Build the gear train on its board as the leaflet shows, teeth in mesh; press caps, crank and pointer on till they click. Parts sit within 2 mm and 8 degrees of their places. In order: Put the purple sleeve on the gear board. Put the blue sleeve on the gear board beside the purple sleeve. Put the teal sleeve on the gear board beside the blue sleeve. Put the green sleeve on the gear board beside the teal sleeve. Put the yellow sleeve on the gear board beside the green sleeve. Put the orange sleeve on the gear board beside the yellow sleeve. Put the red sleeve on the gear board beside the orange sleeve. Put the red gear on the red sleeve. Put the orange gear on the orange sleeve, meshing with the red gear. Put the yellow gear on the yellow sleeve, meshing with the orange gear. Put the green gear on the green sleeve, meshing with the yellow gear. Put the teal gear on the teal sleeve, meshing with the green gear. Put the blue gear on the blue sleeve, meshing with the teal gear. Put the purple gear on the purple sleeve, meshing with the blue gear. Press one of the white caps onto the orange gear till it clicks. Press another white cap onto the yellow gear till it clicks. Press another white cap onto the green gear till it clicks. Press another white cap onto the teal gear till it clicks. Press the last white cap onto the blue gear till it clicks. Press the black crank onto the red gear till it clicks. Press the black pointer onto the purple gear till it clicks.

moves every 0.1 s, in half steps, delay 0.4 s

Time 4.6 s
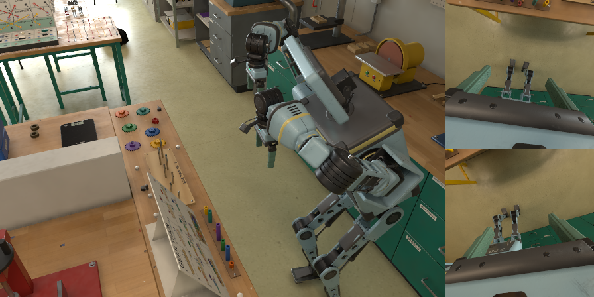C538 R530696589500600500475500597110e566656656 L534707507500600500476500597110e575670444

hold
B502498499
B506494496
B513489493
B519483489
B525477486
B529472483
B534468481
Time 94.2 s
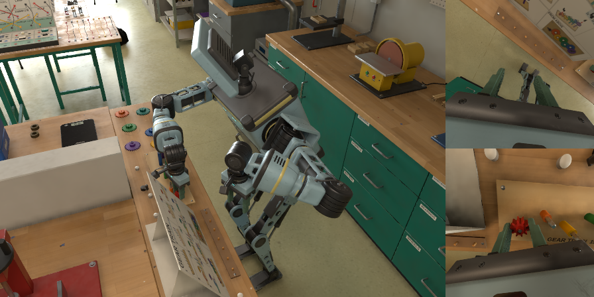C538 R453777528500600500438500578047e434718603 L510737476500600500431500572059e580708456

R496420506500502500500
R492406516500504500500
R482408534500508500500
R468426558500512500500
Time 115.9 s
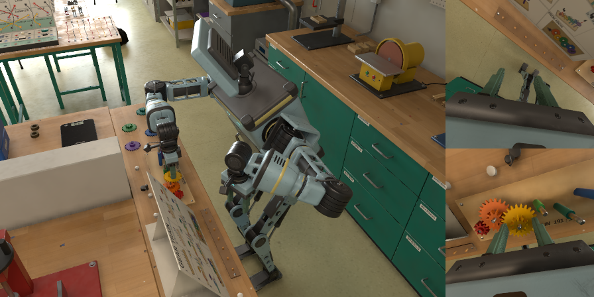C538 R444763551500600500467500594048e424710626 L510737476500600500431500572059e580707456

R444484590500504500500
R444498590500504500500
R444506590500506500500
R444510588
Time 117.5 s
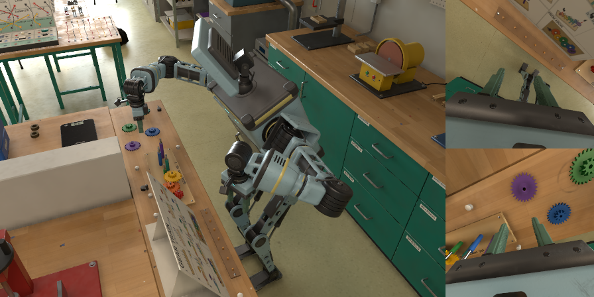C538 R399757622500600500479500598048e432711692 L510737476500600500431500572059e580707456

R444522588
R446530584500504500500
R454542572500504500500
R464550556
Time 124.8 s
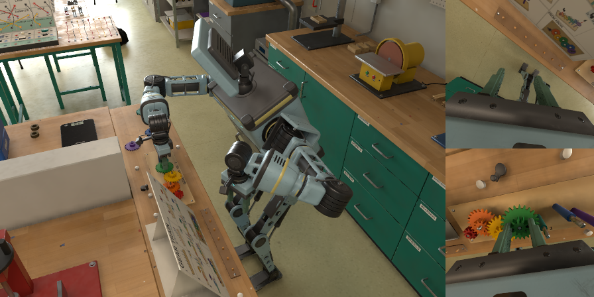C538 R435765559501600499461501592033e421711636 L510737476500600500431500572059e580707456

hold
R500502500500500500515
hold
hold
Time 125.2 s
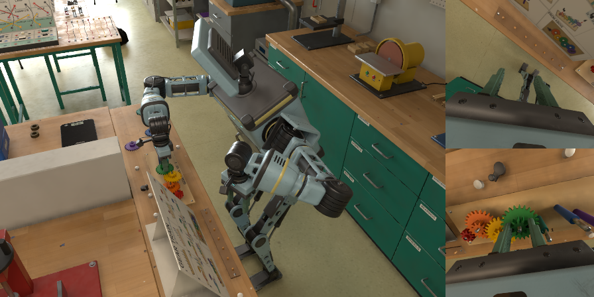C538 R435767559500600499461501592033e421712636 L510737476500600500431500572059e580707456

hold
R500494500
R498466502
R496436508
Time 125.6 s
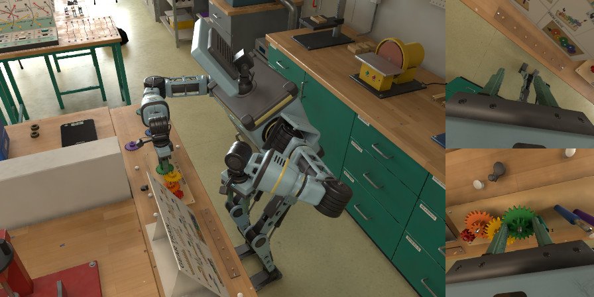C538 R435767559500600499461501592048e421712636 L510737476500600500431500572059e580707456

R490420530500506500500
R482424558500510500500
R474448582500514500500e498470580
R470474596500516500500
R466492602502518500500
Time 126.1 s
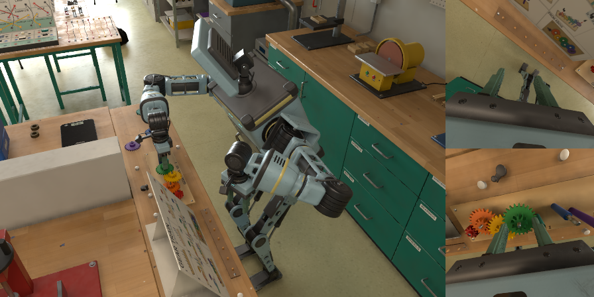C538 R435758561500600499462501592048e421707639 L510737476500600500431500572059e580707456

R464504604502518500500
R466514604502518500500
R466518604500518500500
R466518602500518500500e532512600
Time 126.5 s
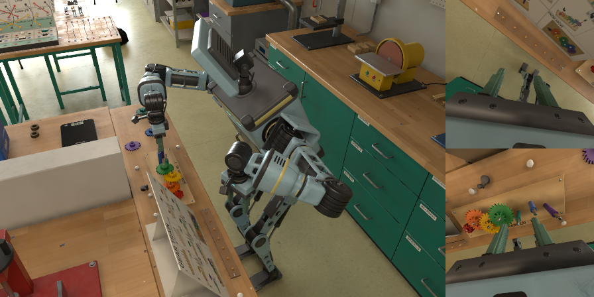C538 R429748579500600499472501596048e421704658 L510737476500600500431500572059e580707456

R466520600500518500500
R466520600502518500500
R466522600502518498500
R466520600500518500500
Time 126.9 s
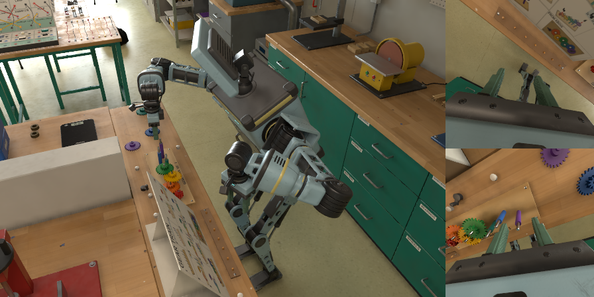C538 R421751601500600499485501599048e426707681 L510737476500600500431500572059e580707456

R466520602500518500500
R466520602502518500500
R466520600502518500500
R466520602500518500500
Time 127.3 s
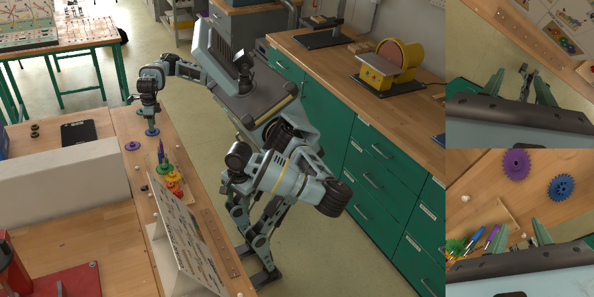C538 R414755623500600499499501600048e436711699 L510737476500600500431500572059e580707456

R464520602500518500500
R466520600500518500500
R466520600500518502500
R466520602502518502500
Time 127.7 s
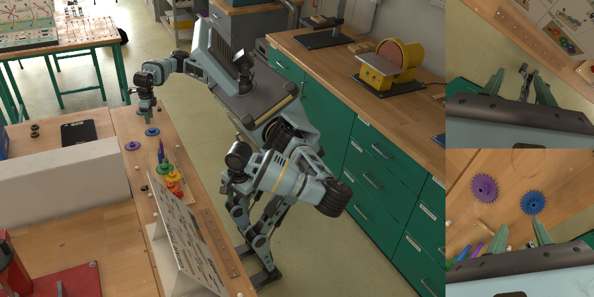C538 R406760645500600500512500599048e448714712 L510737476500600500431500572059e580707456

R464520602502518500500
R464520602500518500500
R466520600500518500500
R468522592500516500500
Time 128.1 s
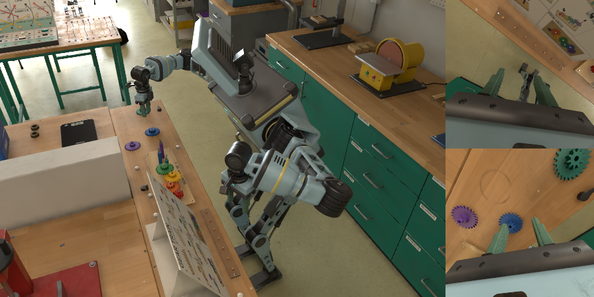C538 R399764667500600499525501597048e457715719 L510737476500600500431500572059e580707456

R472524580500514500500
R480526558502510502500
R488526534502506502500
R494518516
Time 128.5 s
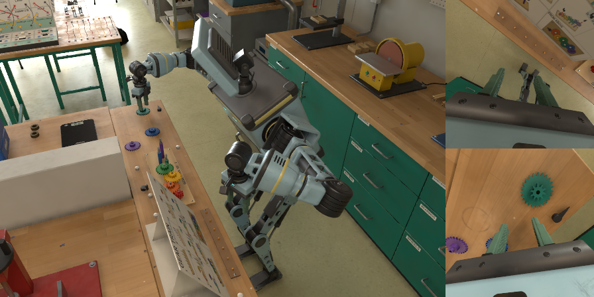C538 R393768686500600500537500593048e461715722 L510737476500600500431500572059e580707456

R498506504500502500500
hold
hold
R500520498
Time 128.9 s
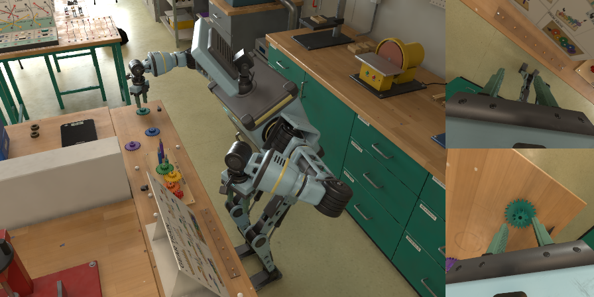C538 R388774700500600500544500590048e462715722 L510737476500600500431500572059e580707456

R500540498
R500540498
R500528498500498500500
R500516498
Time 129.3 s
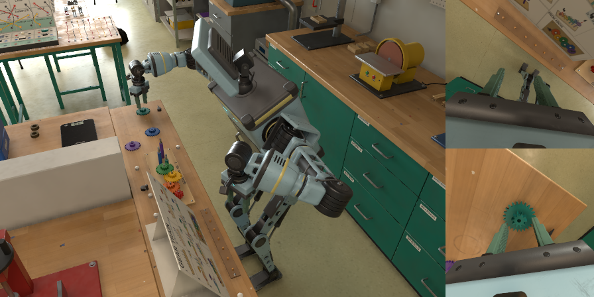C538 R388774700500600500544500590048e462715722 L510737476500600500431500572059e580707456

R500504500
hold
R500498500500500500474
R500500500
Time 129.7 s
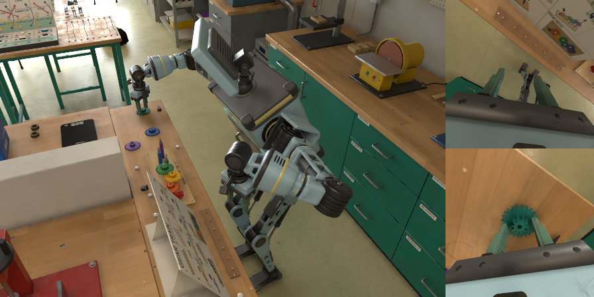C538 R388782699500600500544500590048e461716722 L510737476500600500431500572059e580707456

hold
hold
hold
hold
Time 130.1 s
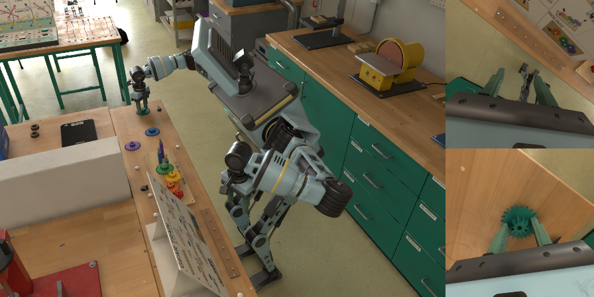C538 R388782699500600500544500590034e461716722 L510737476500600500431500572059e580707456

R504478490500498500500
R510456474500496500500
R522448446500490500500
R532454420500484500500
R536460404500482500500
R538468400500480500500
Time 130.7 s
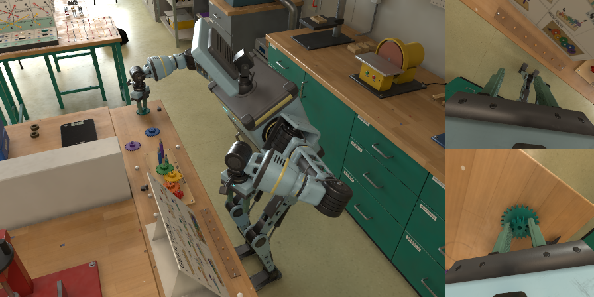C538 R389779698500600500543500590033e462716722 L510737477500600500431500572059e580707456

R538472400500480498500
R538472398500480498500
R538470400500482498500
R538470400498480500500
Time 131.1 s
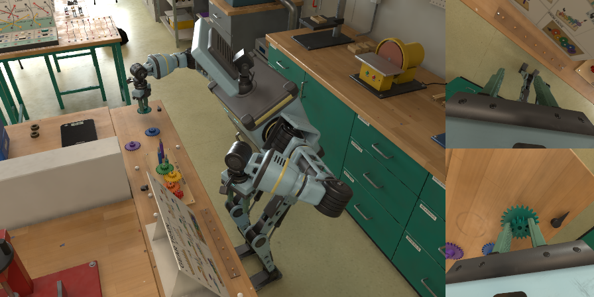C538 R395770680499600500532500595033e460715721 L510737476500600500431500572059e580707456

R538472400498480500500e454494466
R538472400500480498500
R538470400500480500500
R538472400500482500500
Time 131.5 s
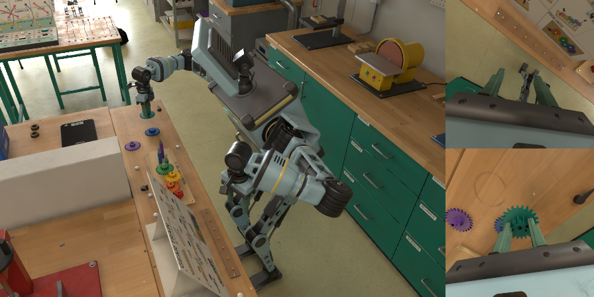C538 R403763659500600500518500598033e453716716 L510737476500600500431500572059e580707456

R538472402500482500500
R538472400500480498500
R538472400498480498500e446488418
R538472400498480500500e450484412
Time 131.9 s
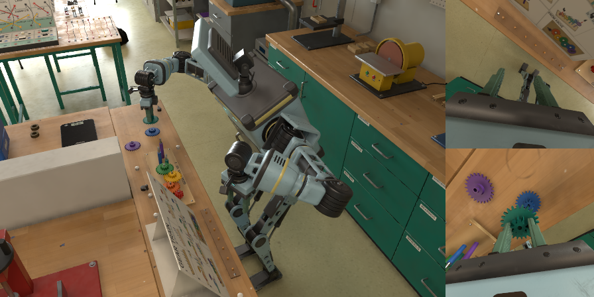C538 R411757637500600500504500600033e441715705 L510737476500600500431500572059e580707456

R538472402500480500500e456478412
R536472402500482500500
R536472398500482500500
R538480396498480498500e474474398
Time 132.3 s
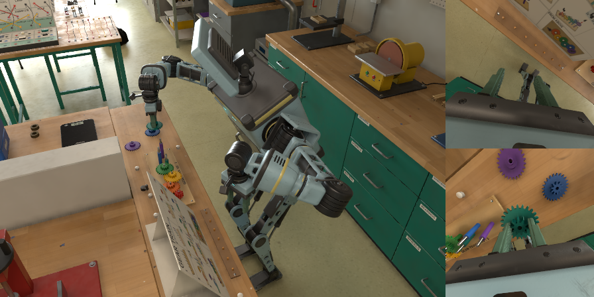C538 R418752618500600500491500600033e432713693 L510737476500600499431500572059e580707456

R538490398498480500500e484466404
R538504402500480500500e490478402
R530524420498484500500e494500422
R522548442498490500500e496522444
